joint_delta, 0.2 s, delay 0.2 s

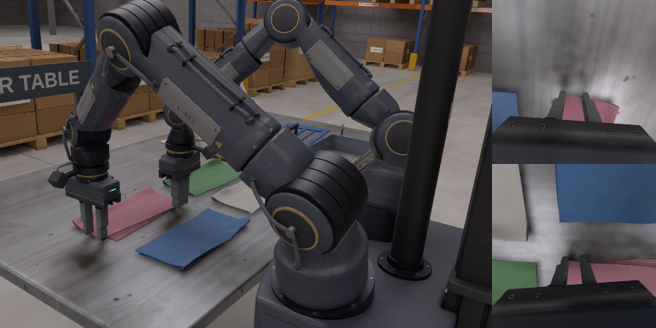R joints -20 56 -6 83 -19 49 24, 527 -61 22, 0 0 -100, -11 99 0, 20. L joints -3 53 0 79 -26 52 -67, 563 170 22, 0 0 -100, 100 5 0, 30. Torso joints 540. Base. Camera -159 743 491, 50 -80 -33, -84 -54 5

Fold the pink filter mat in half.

R501506499500499494500500 L501506499500499494502500 B500500500
